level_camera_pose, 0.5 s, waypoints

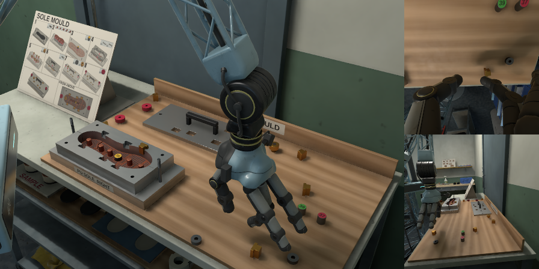R 79 627 657, 0 100 0, 75 0 -66, 39, tips 0 -32 176, 30 124 157, 0 30 178, -30 125 157. Base. Camera 729, 0 55 84, 100 0 0
R520657414500600500575500434039t500500500i500500500m500500500r500500500 B500500500

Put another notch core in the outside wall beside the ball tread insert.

R529663404500600500587500451039m500501500r500500501
